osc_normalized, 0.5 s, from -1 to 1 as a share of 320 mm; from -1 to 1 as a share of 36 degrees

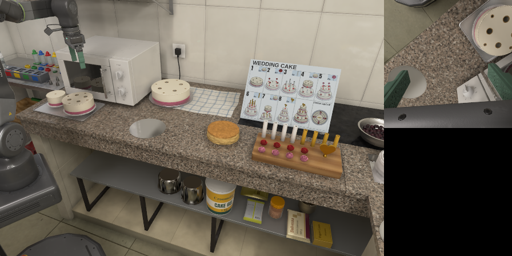R 429 256 321, 0 0 -100, 0 100 0, 110. Base. Camera 125 -1010 743, 50 68 -54, 81 -59 -1

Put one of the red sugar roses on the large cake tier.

[-0.001, -0.002, 0.000, 0.000, 0.000, 0.000, -1.00, 0.158, -0.232, 0.157]
